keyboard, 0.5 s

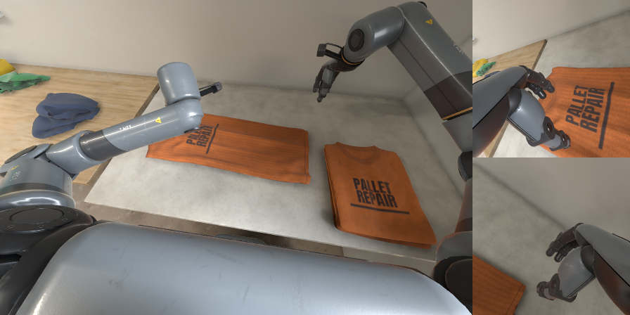R 298 356 496, -4 99 -13, 23 14 96, 47, tips 16 15 123, 26 78 125, 6 79 125, -15 78 121. L -163 390 397, 0 100 1, 57 1 -82, 76, tips 17 0 124, 28 -93 125, 6 -93 125, -17 -93 121. Base. Head 8 58. Camera 550, 0 85 53, 100 0 0

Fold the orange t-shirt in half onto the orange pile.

R> x1 L> d4 f3 s7 q2
